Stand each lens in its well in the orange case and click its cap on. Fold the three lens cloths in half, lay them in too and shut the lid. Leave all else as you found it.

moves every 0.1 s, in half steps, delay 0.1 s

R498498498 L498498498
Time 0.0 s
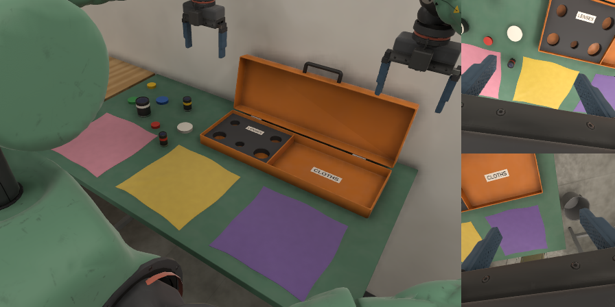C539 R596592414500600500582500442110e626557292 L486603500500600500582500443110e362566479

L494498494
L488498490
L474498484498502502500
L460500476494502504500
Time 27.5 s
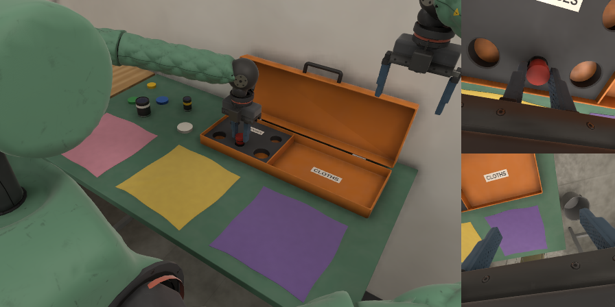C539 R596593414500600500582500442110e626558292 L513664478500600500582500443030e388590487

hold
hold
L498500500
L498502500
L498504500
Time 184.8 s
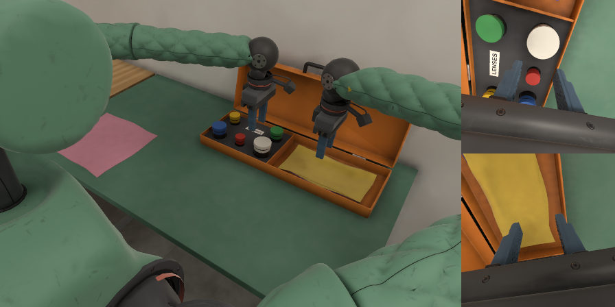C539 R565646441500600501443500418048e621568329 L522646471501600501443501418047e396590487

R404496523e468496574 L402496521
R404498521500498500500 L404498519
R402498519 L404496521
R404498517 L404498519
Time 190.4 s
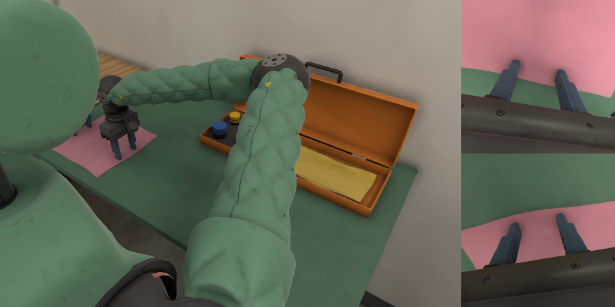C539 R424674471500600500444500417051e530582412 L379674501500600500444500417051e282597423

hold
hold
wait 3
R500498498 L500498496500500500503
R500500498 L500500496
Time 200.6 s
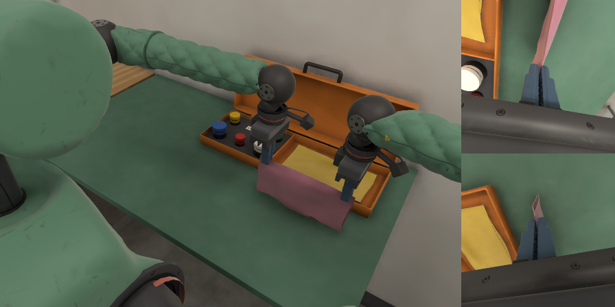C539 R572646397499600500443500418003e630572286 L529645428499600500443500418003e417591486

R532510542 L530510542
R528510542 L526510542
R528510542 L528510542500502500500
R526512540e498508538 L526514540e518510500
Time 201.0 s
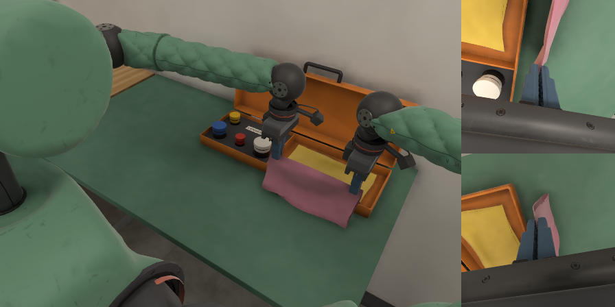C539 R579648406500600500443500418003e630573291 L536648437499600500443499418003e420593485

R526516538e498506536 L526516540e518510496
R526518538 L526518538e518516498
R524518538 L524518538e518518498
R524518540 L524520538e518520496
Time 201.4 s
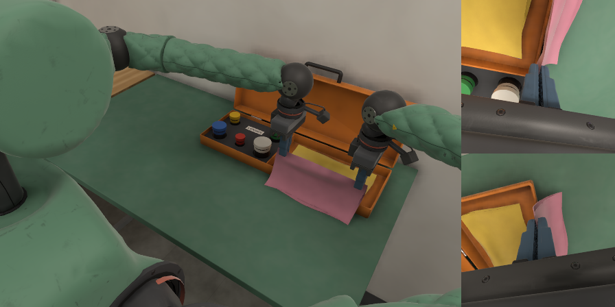C539 R585652414500600500443499418003e629574296 L542652445499600500442499418003e422594485

R524520538502502500500 L524522538e520518496
R524520538 L524520536
R524520536 L524520538
R524518536 L524520536
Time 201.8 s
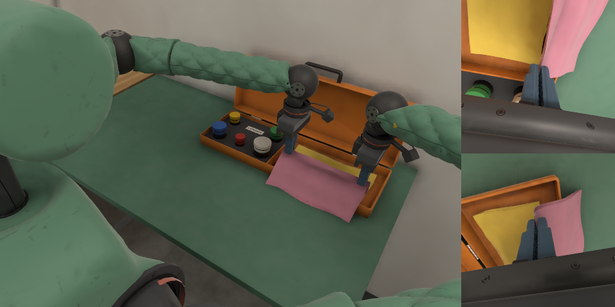C539 R591657422499600500442500419003e629577302 L548657453499600499442499418003e425597484

R524520538e494512546 L524520536
R524520538 L524520536
R524520536 L524522538
R522522534 L522524536
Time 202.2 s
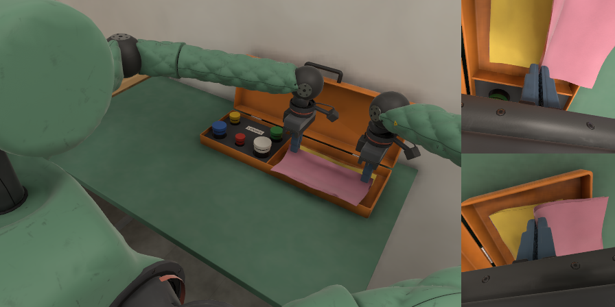C539 R596662430499600500442500419003e628578309 L553662461499600500442499418003e429599483

R524520536 L524520536
R522518532 L520518532
R518514530 L518516528
R514510524 L514512524
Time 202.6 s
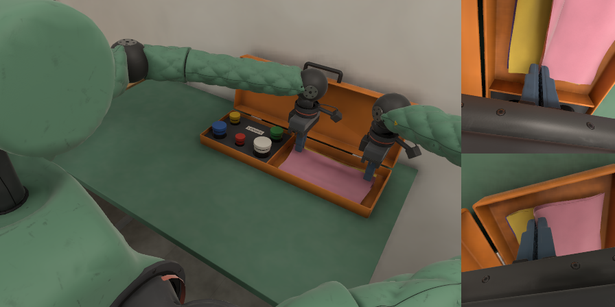C539 R601667437499600500442500419003e627581315 L558667468499600499442499418003e432602482

R510508518 L510508518
R506506512 L506506512
R504504510 L506504508
R502500506 L502502506
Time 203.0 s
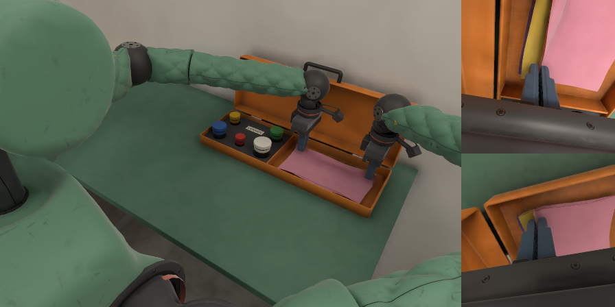C539 R604669440499600500442500419003e626583318 L560669471499600500442499418003e435603482

Le512502496
hold
hold
hold
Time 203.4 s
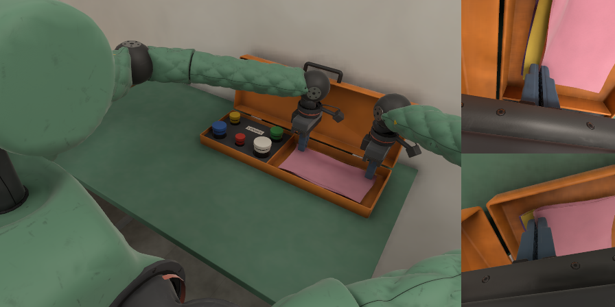C539 R604669441499600500442500419003e626583319 L561670472499600500442499418003e435603481

hold
hold
R494496502 L494498502
hold
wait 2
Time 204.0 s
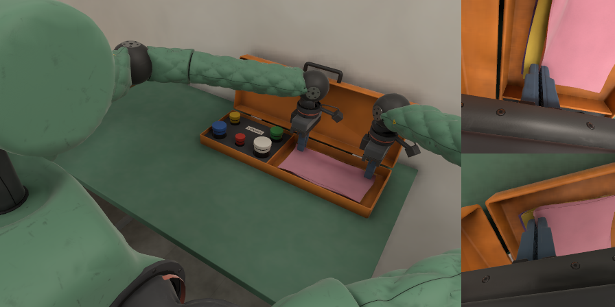C539 R604669441499600500442500419003e626583319 L560670472499600500442499418003e435603482

R500494500500500500526 L498494500500500500526
R500492500 L498490500
R498492500
hold
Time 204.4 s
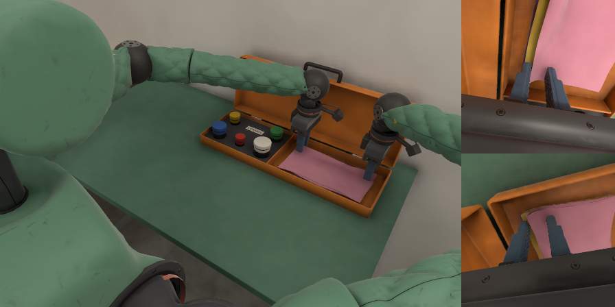C539 R604669441499600500442500419029e626583319 L560669472499600500442499418029e435603482

hold
hold
R498490500 L498494500
R498480500500500498500 L500488500500500498500
R498466498500498498503e494486514 L500478500
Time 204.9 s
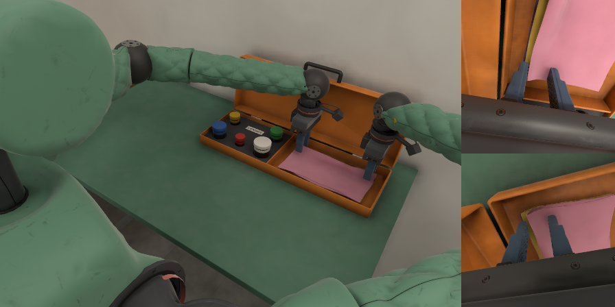C539 R604668441499600500442500418029e626583319 L560669472499600500442499418029e435602482

R494454492500494498509e496484508 L498468500502498498500
R486438478500490500500e500482492 L494458496504498498500
R478432464500484500507e504480476 L490452492504500496500
R474432452500478500500 L486452486506500496500
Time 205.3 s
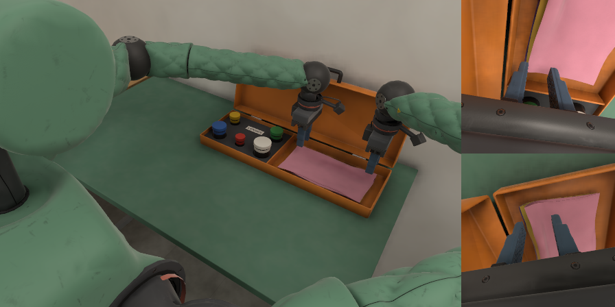C539 R603658439500600500446500416045e626578317 L560662472501600501443502418029e434600482

R472436448498474500506 L482452484508500494500
R476448446498472500500 L482452482508500494500
R480462448500472500506 L482452484506500494500
R484478450500470500500 L484452486508500494500
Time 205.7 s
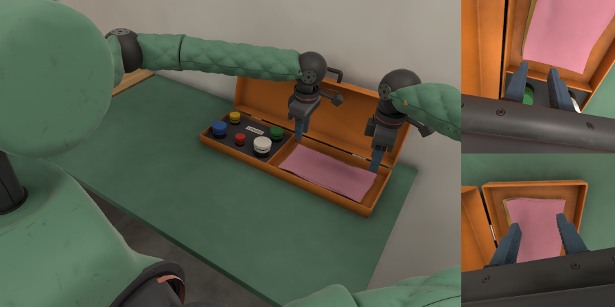C539 R598647428500600500463501407057e628573307 L557653469505600506443508418029e430595483

R486488452498470500504 L486450490510500494500e490478502
R486490454498470500500 L490448494512500492500e496472500
R486490454500470500506 L492448498512500492500e494474500
R486492452500468500500 L494450504512500492500e494482500
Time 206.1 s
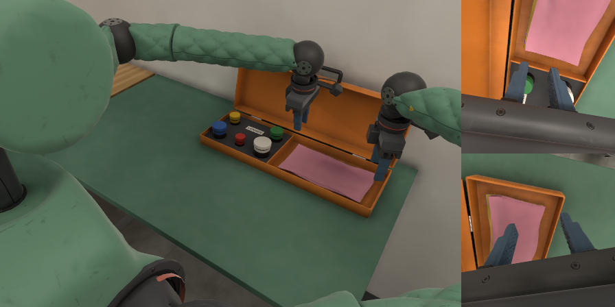C539 R595645418500600500483500401067e629573298 L555643467510599514444517419029e426589484

R488488452500468500504 L500444510514500490500e494480500
R488490454498470500500 L502448512514500488500e500478498
R488492454498470500506 L504450512516500488500
R486490454500470500500e502504470 L504450516516500490500
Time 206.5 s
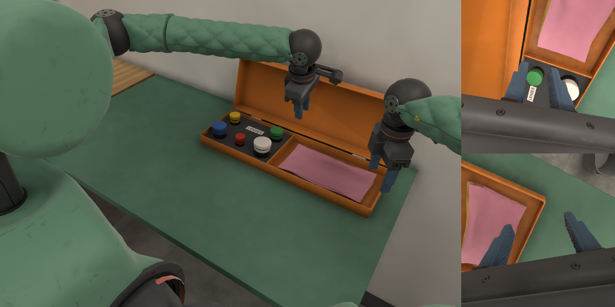C539 R593643409501600500506500400077e630574289 L556633469517596523445529421029e423583484

R488490454500470500505e502502468 L504452514514500490500
R486490452500470500500 L504450516514500490500
R486490452498470500505 L504452516516500488500
R488490454498470500500 L504450516516500488500
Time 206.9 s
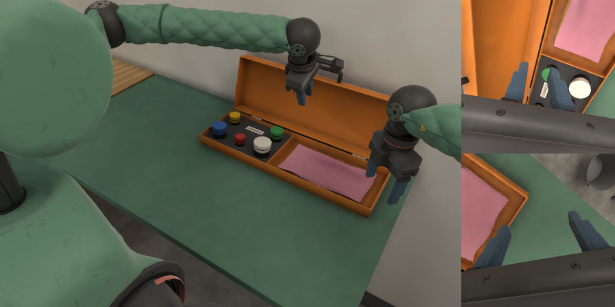C539 R591642399500600501527500404087e630574281 L557624472523591533448540425029e421578484

R488490454500468500505 L506450518516500490500
R488490452500468500500 L510452522514500490500
R486490452500470500505 L514456526514500490500
R486490454500470500500 L516460532512500490500
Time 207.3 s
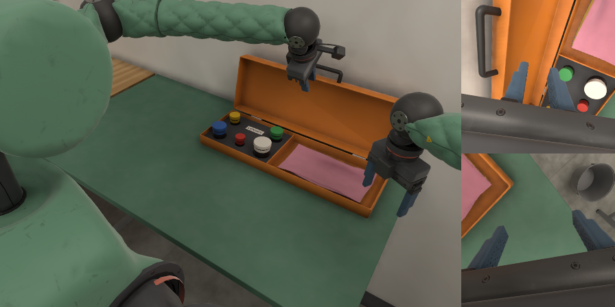C539 R589641390500600500547500412097e630576272 L559614476530585542451552430029e420574483

R486490454500470500505e496504468 L520466536512500492500
R488490454498470500500 L522476540510500494500
R488490454498470500505 L524484540506500496500e522502496
R488490454500470500500 L526490542504500496500e524502496
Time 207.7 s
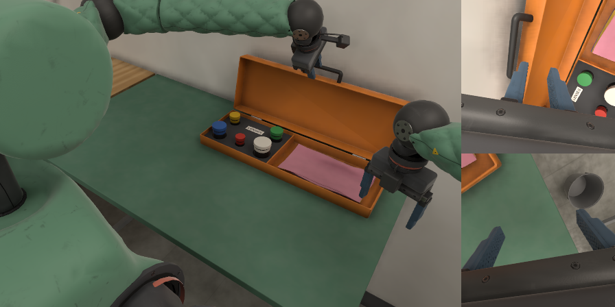C539 R587639380500600500565500424107e629577263 L564609484534580549454559434029e421572483

R486490454500470500500 L526494540
R488492460500474500500 L522496534502500498500
R490492468500480500504 L516496528502500498500
R494494480498486500500 L510496518
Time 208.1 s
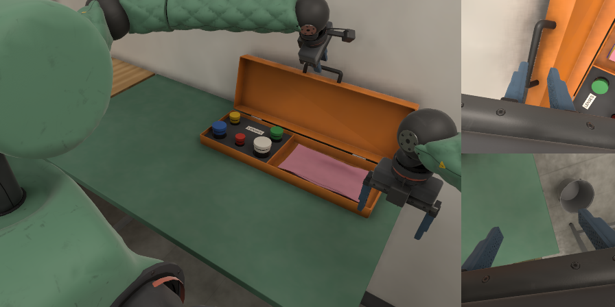C539 R585638372500600501579500438110e628579254 L569608492535579550455561435029e424572482

R494496486498492500500 L504498512
R494496494500496500500
L498496502
R498496500
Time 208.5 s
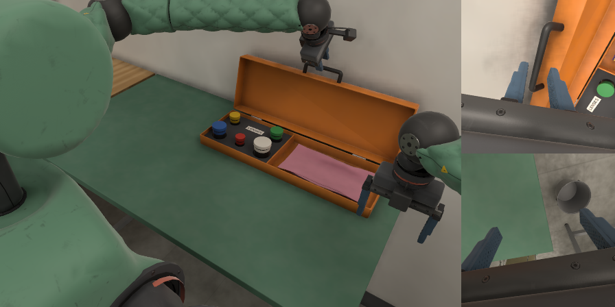C539 R585638370500600500582500443110e627580251 L571608494535579550455561435029e426572482

hold
hold
L498500500
L498502502
L502506506
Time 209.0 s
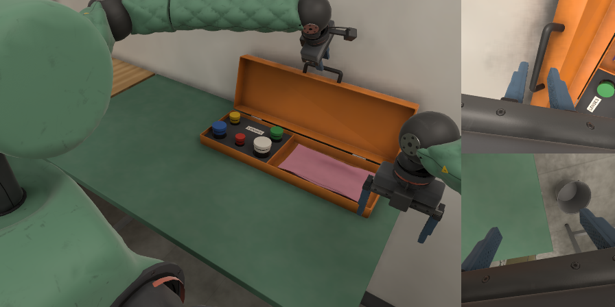C539 R585638370500600500582500443110e627580251 L571608494535579550455562435029e426572482

L504510510
L506518512
L508520514
L508518512
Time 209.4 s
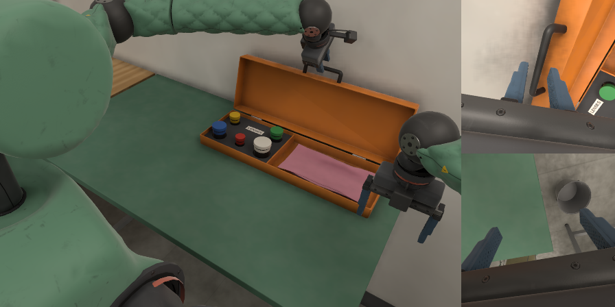C539 R585638370500600500582500443110e627580251 L572611496535579550455562435029e427574482

L506514510500500500497
L502508506
L500504504
hold
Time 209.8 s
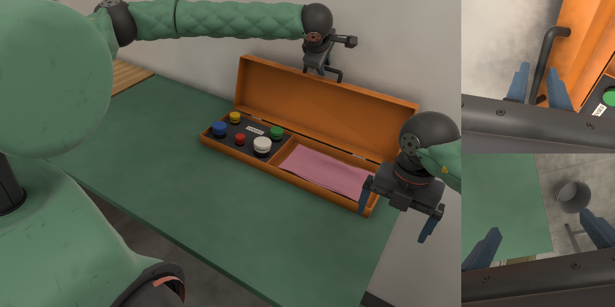C539 R585638370500600500582500443110e627580251 L574615498535579550455561435026e428576482

hold
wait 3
L498496500502500500493
hold
hold
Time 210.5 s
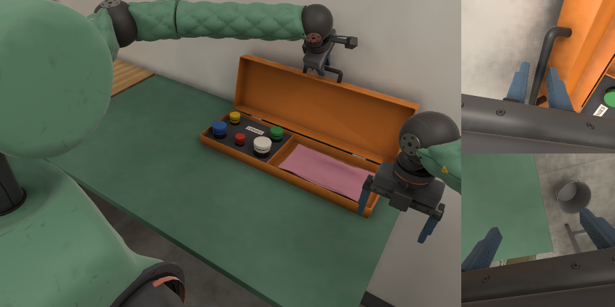C539 R585638370500600500582500443110e627580251 L574615499535579551455562436026e428576482

L496498498
L496498498500500498493
hold
L498494502500500500496
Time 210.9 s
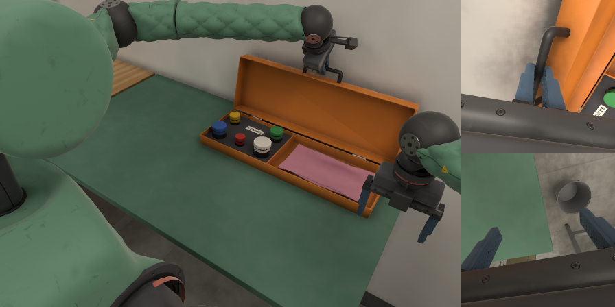C539 R585638370500600500582500443110e627580251 L574615498536578551455562436012e428577482

hold
L498494502500498500496
hold
hold
L498494502500500498500
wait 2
L496494498
L492492494e506498498
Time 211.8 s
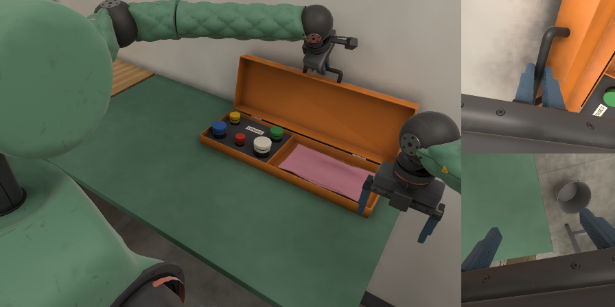C539 R585638370500600500582500443110e627580251 L574615498535579551454561436012e428577482

L488490486
R496496498 L484488482502500498500
L482488478
L480490476
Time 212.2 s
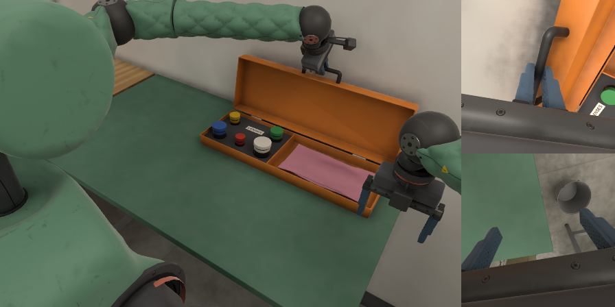C539 R585638370500600500582500443110e627580251 L573614496536578552455563437012e427575482

L480490476500498498500
L480492476
L482492478500500498500
L484494480500500498500
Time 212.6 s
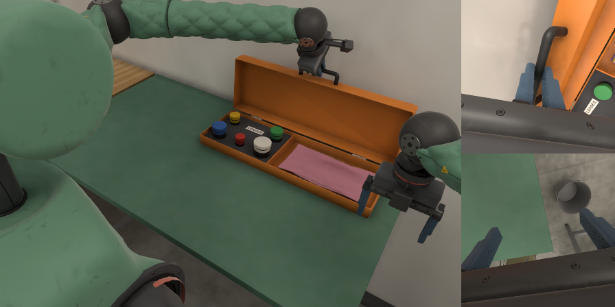C539 R585638369500600500582500443110e627580251 L569613491536577553456564437012e424575483

L488496486
hold
hold
hold
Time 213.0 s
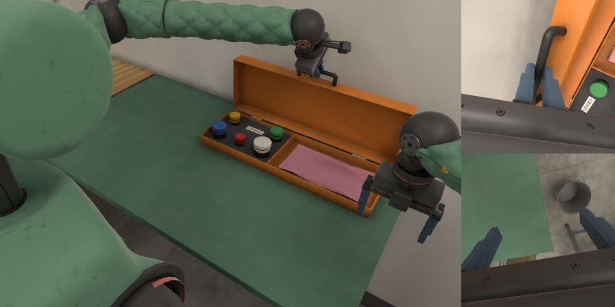C539 R585638369500600500582500443110e627580251 L568613489537576553456564438012e423574483

L494496496
L492496492
L486496484500500498500
L480496478
L474498468500500498500e492502502
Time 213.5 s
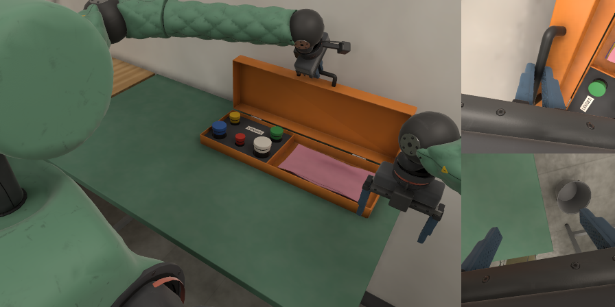C539 R585638370500600500582500443110e627580251 L567613488537576553456565438012e422574483

L470500462500498498500e492500502
L466504456502498498500e492504502
L464508452502500498500e492506502
L464512450502500496500
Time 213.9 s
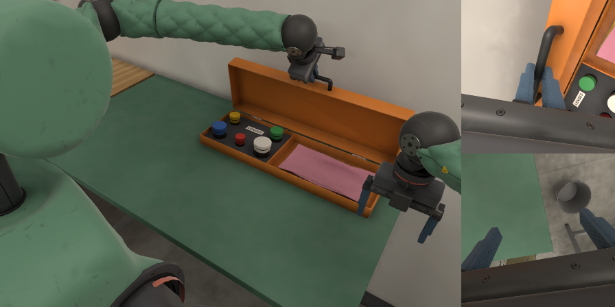C539 R585638369500600500582500443110e627580251 L562613480538575555457567439012e419573483

L464514452
L466518454500500498500
L466520454502500498500
L466524454502500496500
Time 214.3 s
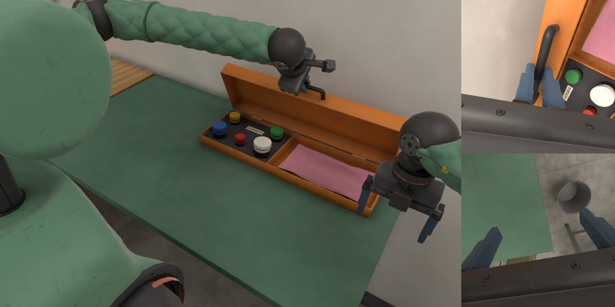C539 R585638369500600500582500443110e627580251 L555616471539573557458569441012e415574484

L468528456502500496500
L468530458502500498500e500516502
L470532458502500498500e502516502
L470536460502500498500e502518502
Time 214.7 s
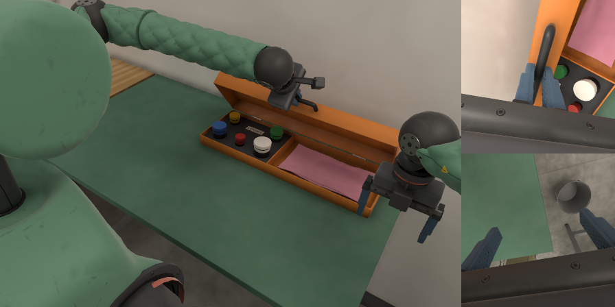C539 R585638370500600500582500443110e627580251 L548621462541570559460571443012e413577485

L472538462502500498500e506526502
L474538464502500498500e504528504
L474542466502500498500e508530502
L476544468502500498500
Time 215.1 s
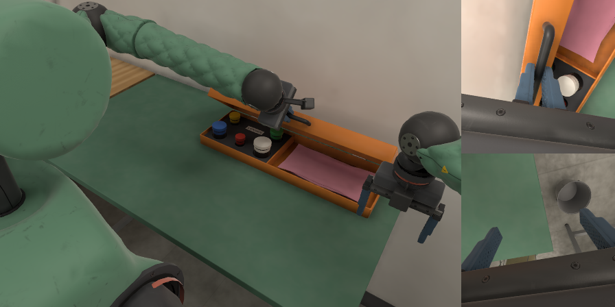C539 R585638369500600500582500443110e627580251 L543629454542568560461573444012e412580485

L478546470502500498500
L480546472502500498500
L480550474504500498500
L482550476
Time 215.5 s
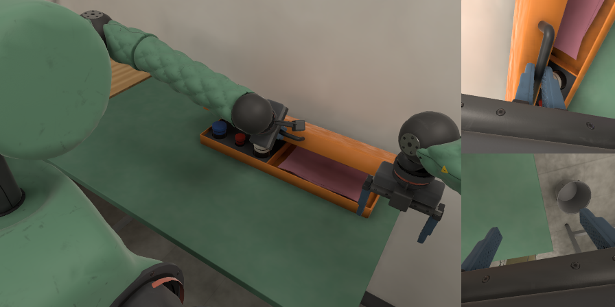C539 R585638370500600500582500443110e627580251 L539639448543566562462575446012e413586486

L484550478502500498500e508532502
L486550482502500498500e510532500
Re502500508 L488544484504500498500e510530500
L490538488e510530500
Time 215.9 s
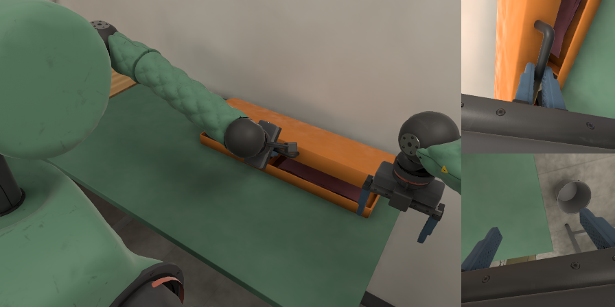C539 R585638370500600500582500443110e627580251 L536650444544564563464577447012e415592486

L492528490e506522500
L494518494500502500500
L496508496
L496502496
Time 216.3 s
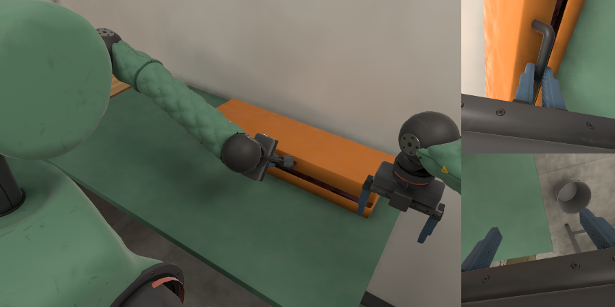C539 R585638370500600500582500443110e627580251 L535657442545563564464578449012e416597486

L496500498500500500500
hold
L498496498
hold
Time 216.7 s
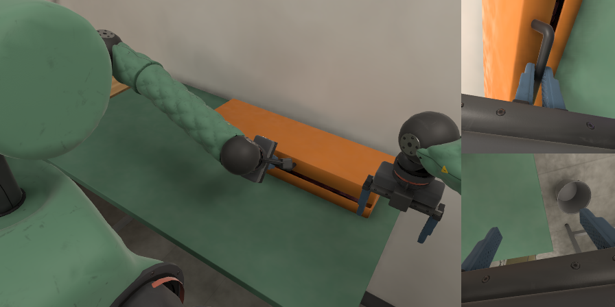C539 R585638369500600500582500443110e627580251 L535657442545562564464578449012e416597486

L496498498
L496502496
L496506496502500500500
L496508496
L496508496
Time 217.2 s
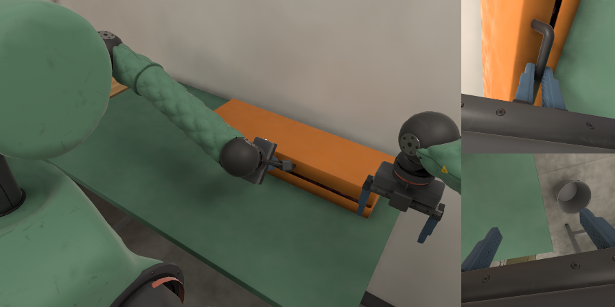C539 R585638370500600500582500443110e627580251 L534659442545562565465579449012e416598486

L496508496
L496506496500500500500
L496508496
L496508496
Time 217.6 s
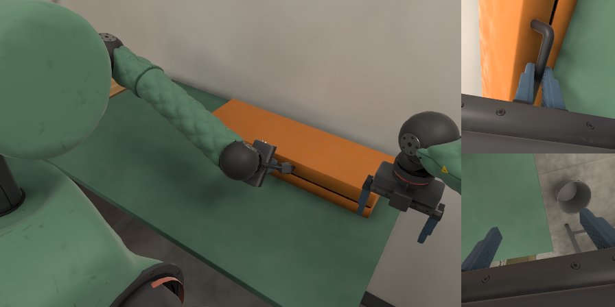C539 R585638369500600500582500443110e627580251 L534660441545561565465579450012e416600486

L496508496
L496502498
L496504498
L496506498
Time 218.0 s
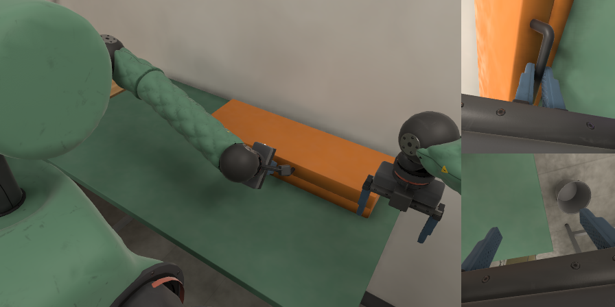C539 R585638369500600500582500443110e627580251 L534662441545561565465579450012e416601486

L496508496
L498498500500500500500
hold
hold
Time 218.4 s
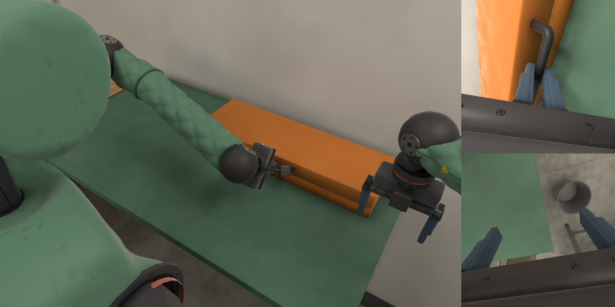C539 R585638370500600500582500443110e627580251 L534662441545561565466579450012e416601486

hold
hold
hold
L498498498500500500514
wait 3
